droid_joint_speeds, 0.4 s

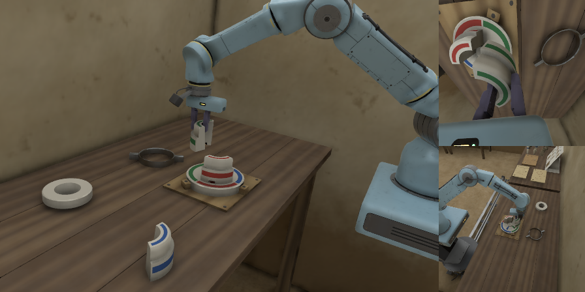R joints -31 52 -24 74 4 69 67, 651 203 918, -1 1 -100, 99 13 -1, 23. Torso joints 515. Base. Camera 143 1014 1238, 43 -82 -37, -86 -50 10

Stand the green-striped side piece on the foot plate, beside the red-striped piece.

[-0.02, 0.08, 0.01, 0.14, 0.15, -0.26, 0.11, 1.00, 0.000, 0.000, 0.000, 0.000]
